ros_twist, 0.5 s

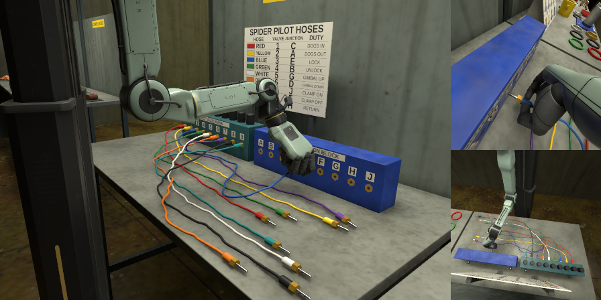R 512 57 53, 14 29 -95, 42 -88 -21, 3, tips 22 39 128, 24 69 131, 8 54 76, -13 52 68. Base. Camera 69 -822 415, 24 93 -29, 97 -25 0

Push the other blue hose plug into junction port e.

twist: {linear: {x: 0.016, y: 0.007, z: -0.002}, angular: {x: 0.00, y: 0.00, z: 0.00}}
gripper: {position: 0.000}
thumb: {thumb_x: 0.000, thumb_y: 0.000, thumb_z: 0.000}
index: {index_x: 0.000, index_y: 0.000, index_z: 0.000}
middle: {middle_x: 0.000, middle_y: 0.000, middle_z: 0.000}
ring: {ring_x: 0.000, ring_y: 0.000, ring_z: 0.000}
cmd_vel: {linear: {x: 0.000, y: 0.000}, angular: {z: 0.000}}
